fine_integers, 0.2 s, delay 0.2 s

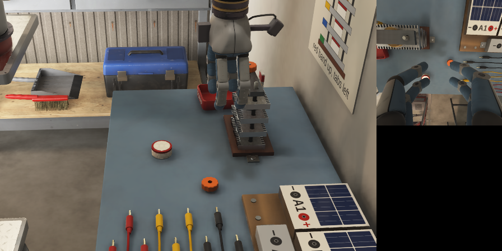R 760 -296 1014, 1 -1 -100, 7 -100 1, 43, tips 19 -29 147, 18 29 147, -18 29 146, -18 -29 147. Camera 630 -1082 1455, 7 84 -54, 100 -7 1
76024,-29644,101403,31326,1025,219,4270,1872,-2946,14692,1842,2924,14692,-1842,2881,14641,-1842,-2850,14654

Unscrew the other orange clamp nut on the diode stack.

79515,-21087,103874,28900,-12230,130,4260,1872,-2927,14690,1842,2970,14686,-1842,2897,14635,-1842,-2884,14660
